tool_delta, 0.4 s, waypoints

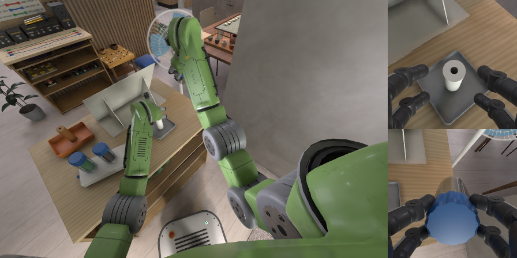R -49 370 590, -10 80 59, 71 -36 61, 37, tips 19 -26 145, 18 27 145, -18 28 145, -18 -28 145. L -201 558 498, -12 75 65, 98 0 18, 55, tips 18 36 147, 18 -35 147, -18 -35 147, -18 35 146. Base. Camera 716, 0 81 59, 100 0 0

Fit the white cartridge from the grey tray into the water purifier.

R500500500500500500485t499532486i503453474m503451471r503548473 L482502567500501500501t500500500i500500500m500499500r500500500 B500500500
